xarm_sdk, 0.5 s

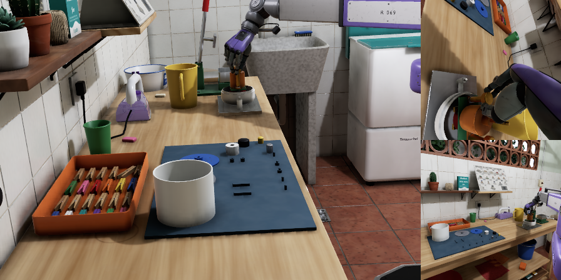R 357 -665 147, 3 -28 -96, 94 34 -7, 18, tips 15 30 122, 24 64 123, 6 62 123, -8 31 78, -18 32 70. Base. Camera 1371 894 513, -47 -82 -32, -86 51 -6
arm.set_servo_cartesian([356.5, -665.5, 147.2, -175.8, 15.9, 111.2])
arm.set_gripper_position(166)
arm.move_thumb(14.7, 29.7, 122.3)
arm.move_index(24.3, 63.6, 123.0)
arm.move_middle(6.4, 62.3, 123.1)
arm.move_ring(-8.5, 31.1, 78.3)
arm.move_little(-17.9, 32.0, 69.7)
base.move(0.0, 0.0, 0.0)

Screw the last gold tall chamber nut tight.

arm.set_servo_cartesian([356.9, -665.8, 146.8, -175.6, 15.7, 56.9])
arm.set_gripper_position(13)
arm.move_thumb(17.7, 48.7, 115.3)
arm.move_index(22.3, 53.6, 121.0)
arm.move_middle(5.4, 53.3, 119.1)
arm.move_ring(-8.4, 29.4, 71.5)
arm.move_little(-16.0, 30.9, 61.7)
